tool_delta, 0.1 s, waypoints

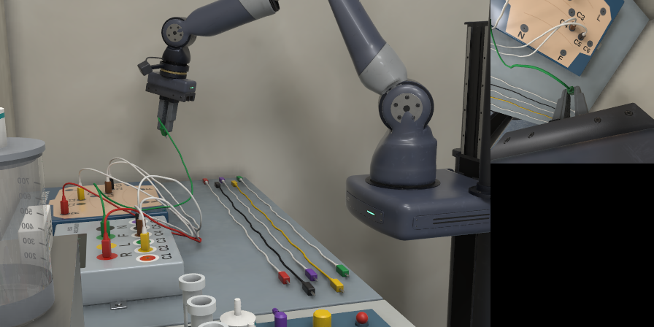R -195 194 1442, -20 98 7, -86 -21 46, 11. Base. Camera 1237, 0 20 98, 100 2 0

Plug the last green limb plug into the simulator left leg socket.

R541514502503531524489 B500500500
